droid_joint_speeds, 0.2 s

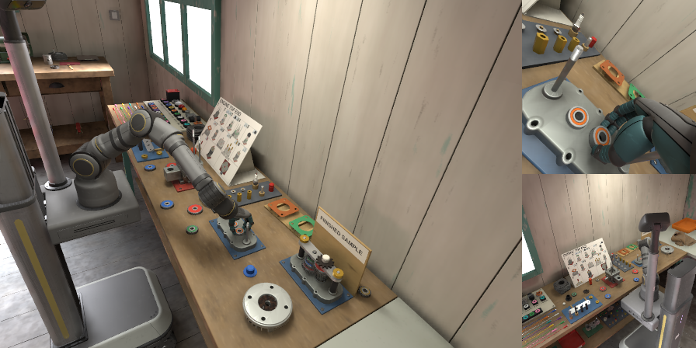R joints 31 49 -37 81 75 58 -95, 435 -384 39, 1 2 -100, 100 -3 1, 25, tips 13 20 104, 20 58 105, 5 57 105. Torso joints 460. Base. Camera 29 -1051 726, 50 70 -51, 84 -53 8

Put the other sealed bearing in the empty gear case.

[0.00, 0.00, 0.00, 0.00, 0.00, 0.00, 0.00, 0.86, -0.003, -0.050, 0.013, 0.006, 0.030, 0.003, 0.001, 0.027, 0.006, 0.000, 0.000, 0.000, 0.00]
